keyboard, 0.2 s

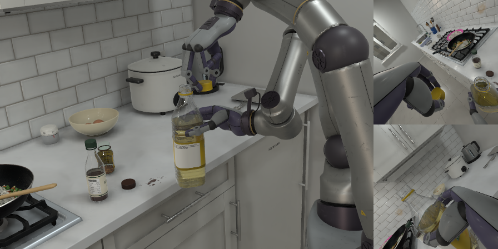R -24 401 1048, -97 21 -14, -15 0 99, 70, tips 16 7 137, 26 93 138, 5 95 138, -16 95 134. L 20 258 945, 0 100 0, 82 0 57, 27, tips 17 -28 136, 24 -72 138, 5 -72 138, -11 -27 71. Camera 1505, -2 35 94, 100 7 0

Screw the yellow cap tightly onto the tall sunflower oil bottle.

R> d16 s38 q3 x15 L> x15
